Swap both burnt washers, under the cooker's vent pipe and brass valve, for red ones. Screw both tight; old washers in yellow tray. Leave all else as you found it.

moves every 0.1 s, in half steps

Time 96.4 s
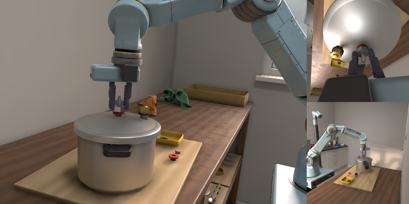C512 R486539404500600500403500477022e561467429

R500500490498604501500
R498500490498602501500
R496500491498602501500
R493500490498606501500
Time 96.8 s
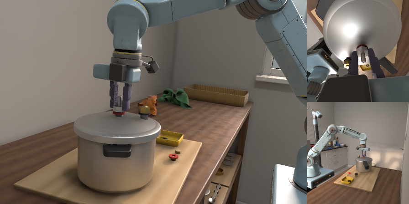C512 R486539402500600500415500553022e562467423

R491500491498608501500
R491500494498608501500
R489500495498608501500
R489500498498608501500
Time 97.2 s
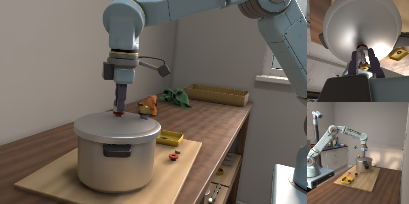C512 R485539400501600501481500598022e561468417

R487500499498610501500
R488500501498610501500
R489500505500608503500
R490500507500608503500
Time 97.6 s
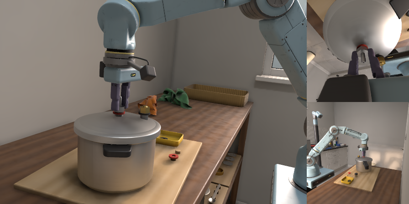C512 R482539400501600500560499580022e561469412

R491500509498612501500
R494500509498614501500
R495500511500612503500
R498500511500614503500
